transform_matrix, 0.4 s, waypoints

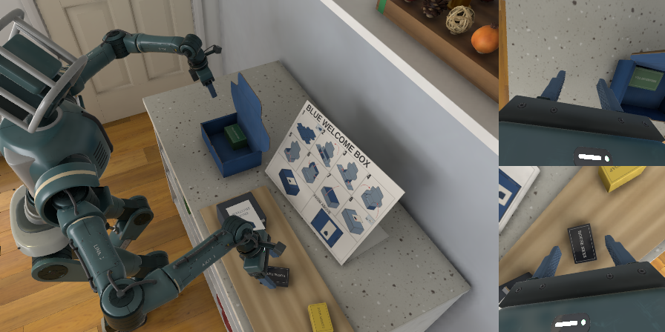R 469 -503 64, 39 -25 -89, -53 -85 1, 83. L 563 228 123, 26 0 -97, 0 -100 0, 60. Base. Camera 211 -922 1093, 26 59 -77, 91 -41 0
right matrix: 0.756 -0.528 0.386 0.469 -0.467 -0.849 -0.247 -0.503 0.458 0.006 -0.889 0.064; gripper: 0.083
left matrix: 0.967 -0.003 0.256 0.563 -0.003 -1.000 0.000 0.228 0.256 0.000 -0.967 0.123; gripper: 0.060
base: 0.000 0.000 0.000

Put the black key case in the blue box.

right matrix: 0.756 -0.528 0.387 0.469 -0.467 -0.849 -0.247 -0.504 0.459 0.006 -0.888 0.027; gripper: 0.073
left matrix: 0.967 -0.003 0.256 0.563 -0.003 -1.000 0.000 0.227 0.256 0.000 -0.967 0.123
